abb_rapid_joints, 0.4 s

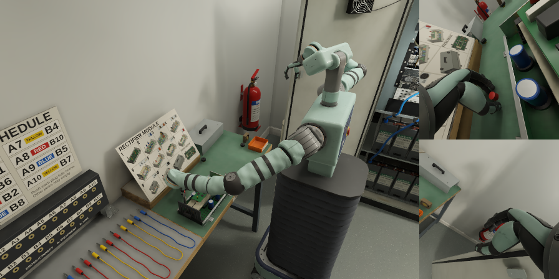R joints 133 134 -99 137 -120 102 -172, 296 -407 371, 0 0 -100, 98 -18 0, 39, tips 13 14 105, 20 64 106, 5 65 105. L joints 43 56 -42 53 128 -72 -55, 534 397 14, 1 1 -100, -50 87 0, 28, tips 12 -19 104, 20 -59 105, 6 -60 105. Torso joints 322. Base. Camera -122 1123 995, 46 -68 -57, -85 -53 -4
T_ROB_R: MoveAbsJ [133.2,133.6,-98.9,137.2,-120.5,102.2,-171.9], vmax, fine, tool0;
T_ROB_R: g_MoveTo 38.5;
T_ROB_R: Set_thumb [12.9,13.5,104.9];
T_ROB_R: Set_index [20.0,64.5,105.8];
T_ROB_R: Set_middle [5.4,64.8,105.5];
T_ROB_L: MoveAbsJ [43.3,55.8,-42.0,52.6,128.1,-72.4,-54.8], vmax, fine, tool0;
T_ROB_L: g_MoveTo 28.0;
T_ROB_L: Set_thumb [12.2,-18.8,104.1];
T_ROB_L: Set_index [20.3,-59.3,105.3];
T_ROB_L: Set_middle [5.8,-59.6,105.5];
Set_torso [321.9];
Set_base [0.0,0.0,0.0];

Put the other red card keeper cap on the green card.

T_ROB_R: Set_thumb [12.8,13.3,104.8];
T_ROB_R: Set_middle [5.4,64.2,105.4];
T_ROB_L: MoveAbsJ [43.3,55.7,-42.0,52.4,128.1,-72.3,-54.9], vmax, fine, tool0;
T_ROB_L: g_MoveTo 18.7;
T_ROB_L: Set_thumb [12.2,-22.9,104.1];
T_ROB_L: Set_index [20.3,-54.0,105.3];
T_ROB_L: Set_middle [5.8,-53.6,105.5];
Set_base [0.0,0.1,0.0];
